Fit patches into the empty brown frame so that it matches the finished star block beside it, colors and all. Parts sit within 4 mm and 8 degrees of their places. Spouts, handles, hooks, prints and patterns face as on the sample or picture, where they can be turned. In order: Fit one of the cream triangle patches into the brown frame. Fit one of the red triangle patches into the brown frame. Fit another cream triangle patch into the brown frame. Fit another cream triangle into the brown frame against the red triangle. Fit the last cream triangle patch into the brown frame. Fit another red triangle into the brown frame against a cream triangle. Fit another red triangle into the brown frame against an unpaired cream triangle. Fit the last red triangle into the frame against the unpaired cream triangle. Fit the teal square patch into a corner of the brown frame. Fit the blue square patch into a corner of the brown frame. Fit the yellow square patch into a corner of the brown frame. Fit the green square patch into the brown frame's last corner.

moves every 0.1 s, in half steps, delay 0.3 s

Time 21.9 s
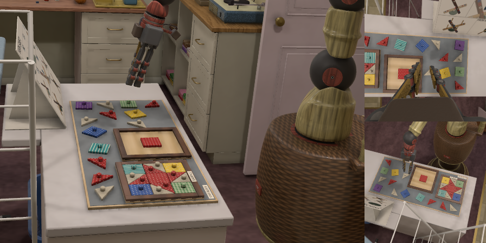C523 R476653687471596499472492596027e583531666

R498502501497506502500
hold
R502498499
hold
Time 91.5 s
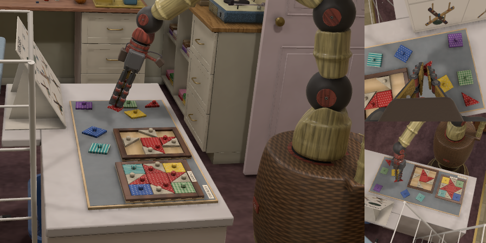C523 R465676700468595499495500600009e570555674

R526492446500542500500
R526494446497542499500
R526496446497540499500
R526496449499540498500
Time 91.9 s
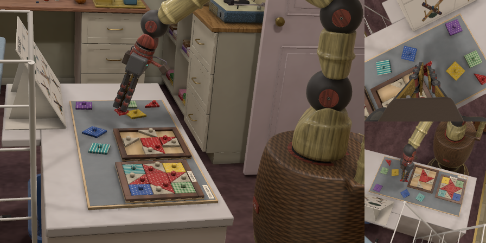C523 R470675690468595508524499597009e575551667

R526496449500542500500
R525496447500542500500
R526498446500542500500
R528500448499542498500
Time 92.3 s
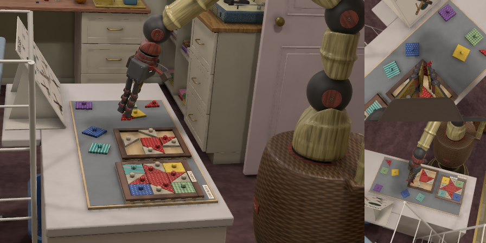C523 R474675679472595516550500587009e579549661

R526500449498540501500
R524500453498538501500
R523502458500534500500
R518502466499528498500
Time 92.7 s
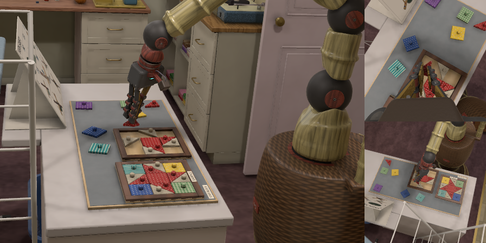C523 R479675668478595524573500569009e580550656

R512504475497520499500
R507504486498512501500
R505508497500506500500
R504510502
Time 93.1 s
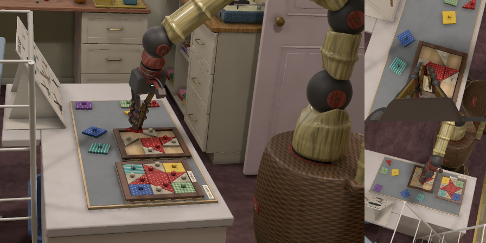C523 R483676659483595528586500551009e580551652

R502510503
R501508502
R501504502
Re500510500
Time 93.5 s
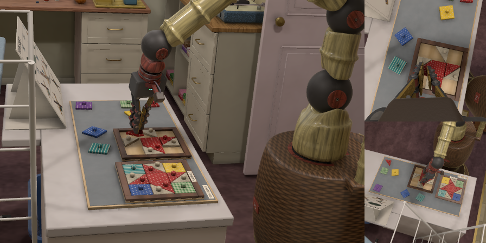C523 R484678658484595528588500547009e579551651

R504500502
hold
R501496502
hold
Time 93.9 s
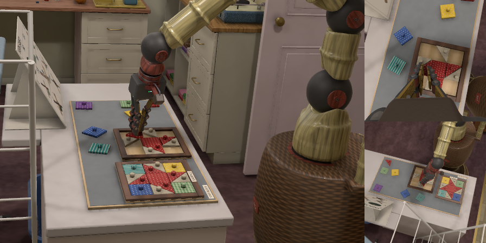C523 R484680658484595528588500548009e578552651

hold
hold
hold
hold
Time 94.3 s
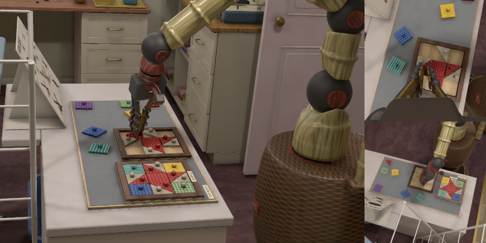C523 R484680658484595528588500548009e578553651

R502498503
R502498506
hold
hold
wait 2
